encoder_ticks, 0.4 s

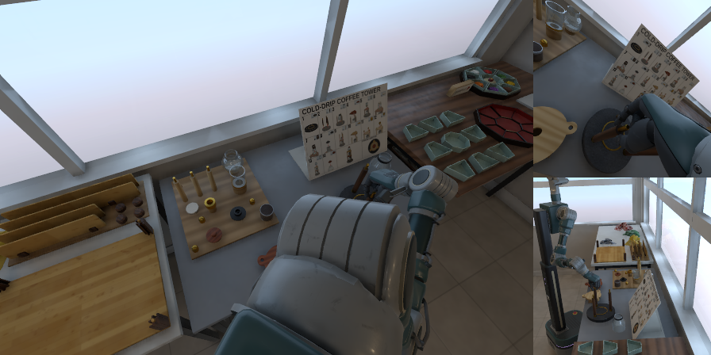R joints -26 4 97 101 53 -80 -45, -14 -587 167, 0 0 -100, 73 -68 0, 4, tips 8 31 125, 23 56 126, 7 45 70, -10 42 62, -22 40 56. Torso joints 810. Base. Head -61 53. Camera 84 -70 804, 29 -53 -80, -88 -48 0
1748,2097,3152,3195,2651,1137,1535,4,8,31,125,23,56,126,7,45,70,-10,42,62,-22,40,56,810,0,0,2048,1350,2649

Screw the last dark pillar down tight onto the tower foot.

1748,2097,3152,3197,2650,1137,1536,0,21,47,120,19,43,120,7,45,69,-10,42,62,-22,40,56,810,0,0,2048,1351,2648
